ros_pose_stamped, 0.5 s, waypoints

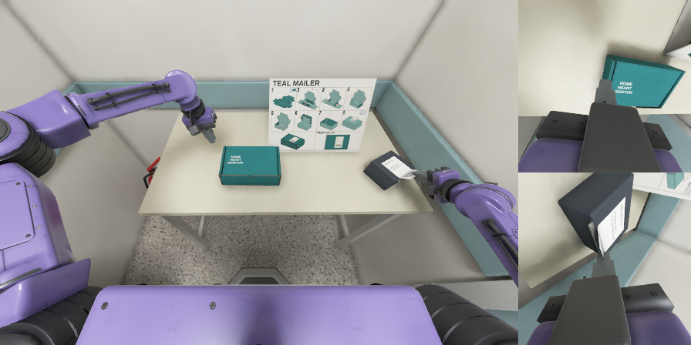R 467 -568 102, 80 -12 -59, 59 33 74, 0. L 597 176 151, 9 -17 -98, -1 -99 17, 0. Base. Head 0 55. Camera 122 0 608, 57 0 -82, 0 -100 0
right_pose: {position: {x: 0.4672, y: -0.5675, z: 0.1019}, orientation: {x: 0.536, y: 0.712, z: 0.215, w: 0.400}}
right_gripper: {position: 0.0002}
left_pose: {position: {x: 0.5973, y: 0.1763, z: 0.1509}, orientation: {x: 0.995, y: 0.000, z: 0.043, w: 0.085}}
left_gripper: {position: 0.0000}
base: {forward: 0.0000, left: 0.0000, turn_left: 0.000}
head: {pan: -0.001, tilt: 0.961}

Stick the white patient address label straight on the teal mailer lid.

right_pose: {position: {x: 0.4668, y: -0.5677, z: 0.1378}, orientation: {x: 0.535, y: 0.712, z: 0.215, w: 0.400}}
right_gripper: {position: 0.0000}
left_pose: {position: {x: 0.5972, y: 0.1762, z: 0.1510}, orientation: {x: 0.995, y: 0.000, z: 0.043, w: 0.085}}
left_gripper: {position: 0.0001}
